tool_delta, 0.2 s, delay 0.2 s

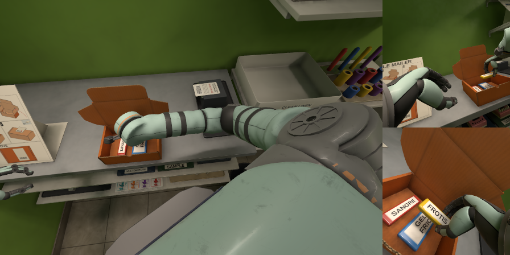R -186 551 336, -8 100 -1, -10 0 99, 25, tips 13 21 104, 18 58 105, 3 58 105. L -447 474 138, 58 71 41, 19 38 -91, 22, tips 13 -22 105, 18 -56 105, 4 -57 105. Base. Head -35 56. Camera 1525, 1 83 55, 100 -1 0

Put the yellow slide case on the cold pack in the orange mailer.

R501503529500500500485t502519494i499487496m500494498 L499500500500500500499t500500500m500500500 B500500500
